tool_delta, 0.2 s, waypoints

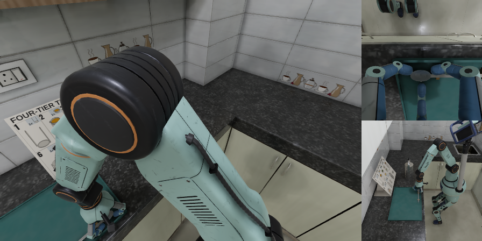R -260 635 196, 0 100 0, -95 0 -30, 41, tips 0 -29 133, 25 14 133, -25 14 133. Base. Camera 656, 0 67 75, 100 0 0

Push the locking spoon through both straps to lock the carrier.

R500500499500500500487t500506500i494496500m506496500 B500500500
